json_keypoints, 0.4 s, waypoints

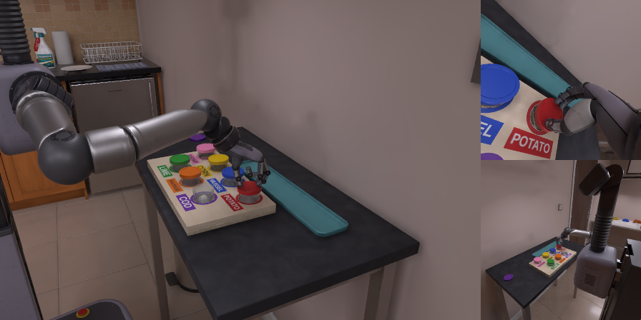R 447 -425 931, 0 0 -100, 90 -43 0, 30, tips 13 18 105, 20 60 105, 5 60 105, -8 34 56. Base. Camera -11 -1090 1336, 50 77 -40, 83 -55 -2
{"arm": {"points": [446.6, -425.3, 1051.1, 424.8, -414.6, 931.0, 469.5, -436.2, 931.2], "thumb": [12.6, 18.1, 104.7], "index": [19.8, 60.3, 105.1], "middle": [5.4, 60.3, 105.2], "ring": [-8.0, 34.3, 55.6]}, "base": [0.0, 0.0, 0.000]}

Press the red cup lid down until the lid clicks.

{"arm": {"points": [446.8, -425.4, 1036.3, 423.4, -414.5, 916.4, 469.1, -436.6, 916.2], "thumb": [12.6, 17.2, 103.7], "index": [19.8, 60.9, 104.8], "middle": [5.5, 60.9, 105.6], "ring": [-8.0, 34.3, 55.2]}, "base": [0.0, -0.2, 0.000]}
